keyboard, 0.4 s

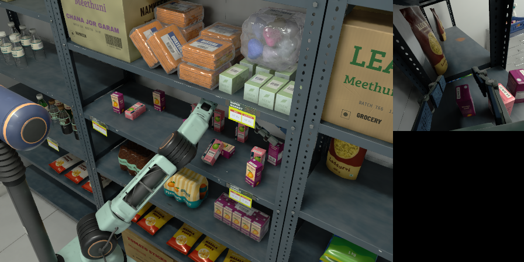R 271 756 1000, 68 36 -64, -69 0 -73, 66. Base. Camera 2021, -1 59 80, 100 1 0

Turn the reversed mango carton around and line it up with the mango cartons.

> f13 w3 i3 e3 j3
